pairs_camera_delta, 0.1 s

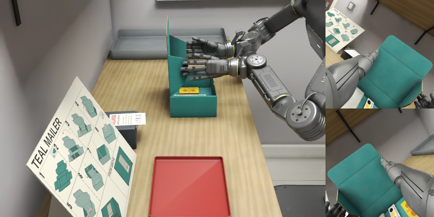R 126 -197 1544, -68 47 -56, -73 -39 56, 24, tips 46 87 63, 22 118 84, 4 129 86, -14 122 82, -34 103 71. L 123 -163 1478, -64 -20 74, 77 -22 60, 24, tips 46 -87 62, 22 -119 83, 3 -129 86, -15 -120 84, -34 -103 72. Camera 719, -3 -89 -46

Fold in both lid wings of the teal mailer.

R: position x=+1 y=-23 z=+42 rotation rx=+1.6 ry=-5.4 rz=-2.5 grip=-1 thumb thumb_x=+0 thumb_y=+1 thumb_z=-1 index index_x=+0 index_y=+0 index_z=+1 middle middle_x=+0 middle_y=+0 middle_z=+0 ring ring_x=+0 ring_y=+0 ring_z=+0 | L: position x=-3 y=+21 z=-44 rotation rx=-0.9 ry=+5.2 rz=+2.9 grip=-1 thumb thumb_x=+1 thumb_y=+0 thumb_z=+1 index index_x=-1 index_y=+1 index_z=+1 middle middle_x=+0 middle_y=+0 middle_z=+0 ring ring_x=+0 ring_y=-3 ring_z=-4 little little_x=+0 little_y=+0 little_z=+0
